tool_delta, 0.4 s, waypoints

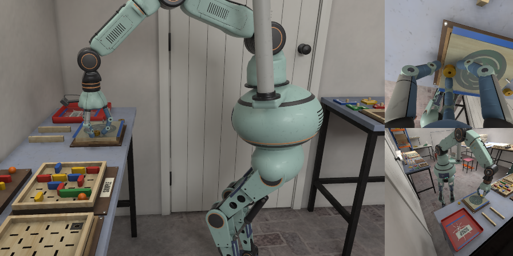R -336 409 1078, 0 100 0, 19 0 98, 37, tips 0 -26 146, 23 13 147, -23 14 147. Base. Camera 457, 1 34 94, 100 -2 0

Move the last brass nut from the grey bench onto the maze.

R500518472500500472499t500500500i500500500m500500500 B500500500
